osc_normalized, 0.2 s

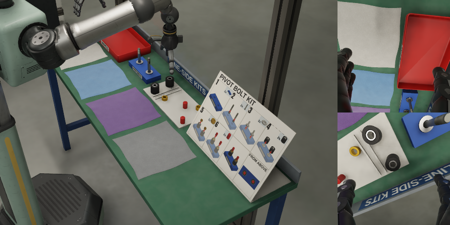R 641 -240 139, 0 1 -100, 58 81 1, 126, tips 0 -74 145, 23 102 129, 0 74 146, -23 103 129. L 597 302 221, -1 0 -100, 98 -20 -1, 126, tips 0 76 145, 23 -74 147, 0 -74 147, -23 -74 147. Base. Camera -494 -1448 1224, 52 56 -64, 73 -68 0

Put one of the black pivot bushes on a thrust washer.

[-0.004, -0.003, -0.012, 0.000, 0.000, 0.000, -0.87, 0.000, 0.066, 0.003, 0.000, 0.000, 0.000, 0.000, -0.041, 0.003, 0.000, 0.000, 0.000, 0.000, 0.000, 0.000, 0.000, 0.000, 0.000, -1.00, 0.000, 0.000, 0.000, 0.000, 0.000, 0.000, 0.000, 0.000, 0.000, 0.000, 0.000, 0.000, 0.000, 0.000, 0.000]
